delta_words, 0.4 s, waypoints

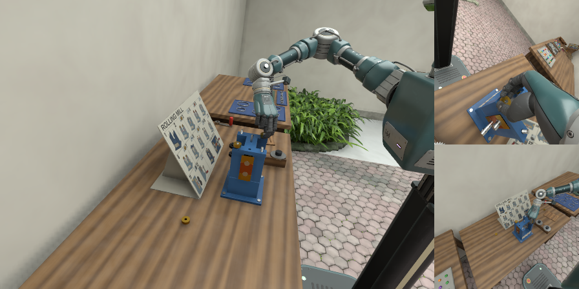R 206 380 784, 0 100 0, 21 0 -98, 12, tips 23 35 123, 24 59 124, 6 65 125, -10 43 55, -22 42 51. Base. Camera 1362, 4 49 87, 100 -8 0

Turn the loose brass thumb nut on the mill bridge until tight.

R left 4 near 2 cw 1 tipleft 1 close 12t499521492i498491497m500485494r500500501l500500500 B500500501
